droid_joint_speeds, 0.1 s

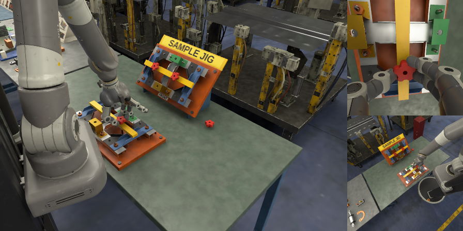R joints -70 16 -17 139 -7 23 33, 304 289 117, 14 3 -99, 95 27 14, 29, tips 0 -28 175, 30 10 178, 0 24 178, -30 104 173. Torso joints 838. Base. Camera 105 -615 812, 35 72 -60, 90 -43 1

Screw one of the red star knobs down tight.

[-0.69, 0.16, -0.58, -0.14, 0.03, 0.34, 1.71, 0.91, 0.000, 0.000, 0.000, 0.000, 0.000, 0.000, 0.000, 0.000, 0.000, 0.000, 0.000, 0.000, 0.000, 0.000, 0.000, 0.00]
